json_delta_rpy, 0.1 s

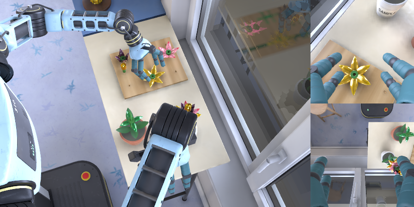R 439 -201 456, 0 0 -100, 0 100 0, 112, tips 19 -66 131, 19 66 131, -19 66 131, -19 -66 131. L 543 236 115, 28 -50 -82, -86 -51 1, 67, tips 19 42 131, 19 -42 131, -19 -41 131, -19 42 131. Base. Camera 329 -411 1263, 14 40 -90, 95 -32 0

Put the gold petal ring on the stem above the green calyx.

{"left": {"position": {"x": 0.5, "y": 0.6, "z": -1.1}, "rotation": {"roll": -0.1, "pitch": 0.1, "yaw": -0.4}}}
